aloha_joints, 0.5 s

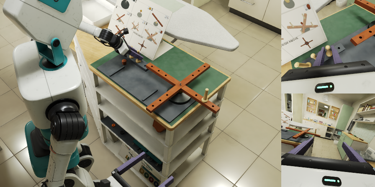R joints -24 6 82 131 111 -83 122, 286 -431 231, 95 30 -7, 31 -94 13, 128. L joints 63 73 -80 118 -143 51 61, 547 330 65, 70 -3 -72, -4 -100 0, 28. Torso joints 374. Base. Camera 42 -877 1143, 27 63 -73, 92 -39 0
[1.092, 1.280, -1.398, 2.061, -2.495, 0.887, 1.057, 0.22, -0.426, 0.100, 1.430, 2.287, 1.945, -1.443, 2.132, 1.00, 0.374, 0.000, 0.000, 0.000]

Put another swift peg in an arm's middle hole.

[1.123, 1.293, -1.376, 2.083, -2.441, 0.920, 1.026, 0.00, -0.426, 0.099, 1.430, 2.286, 1.946, -1.444, 2.132, 1.00, 0.374, 0.000, 0.000, 0.000]
